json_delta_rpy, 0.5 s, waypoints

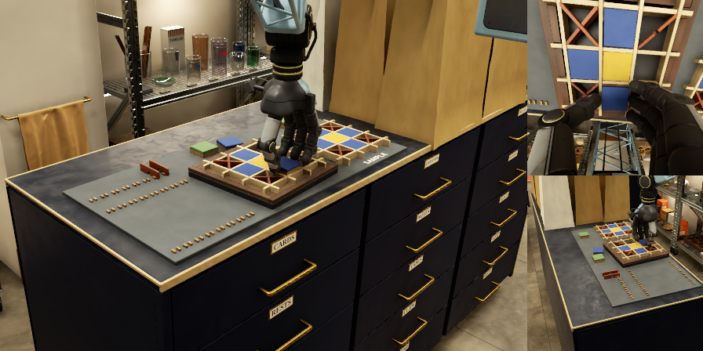R 594 68 72, 2 -4 -100, 3 -100 4, 47, tips 0 -35 175, 30 32 178, 0 35 178, -30 33 177. Base. Camera -117 997 574, 58 -70 -42, -76 -65 2

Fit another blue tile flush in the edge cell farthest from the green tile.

{"arm": {"position": {"x": -13.0, "y": 30.9, "z": 12.0}, "rotation": {"roll": 3.8, "pitch": 0.7, "yaw": -0.2}, "grip": 0.36, "thumb": {"thumb_x": 0.0, "thumb_y": -4.0, "thumb_z": 0.0}, "index": {"index_x": 0.0, "index_y": 6.2, "index_z": 0.0}, "middle": {"middle_x": 0.0, "middle_y": 4.0, "middle_z": 0.0}, "ring": {"ring_x": 0.0, "ring_y": 5.6, "ring_z": 0.0}}}
